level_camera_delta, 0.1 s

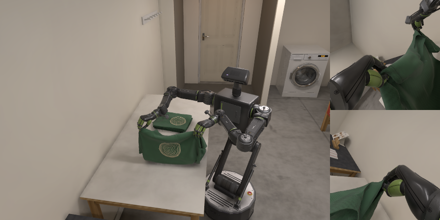R -224 899 1332, -51 79 -36, -65 -62 -44, 0, tips 18 50 121, 20 60 127, 4 50 123, -13 49 122, -27 51 109. L 164 919 1265, -51 79 -34, 66 61 44, 0, tips 17 -47 121, 23 -59 127, 5 -55 125, -13 -49 122, -28 -51 109. Base. Camera 1201, -3 49 87, 100 6 0

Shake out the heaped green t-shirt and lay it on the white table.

R500525501500500500500t501524486i500474489m500496497r500501500 L501525500500500500500t503474485i496523489m500509496r500500500l500500500 B500500500
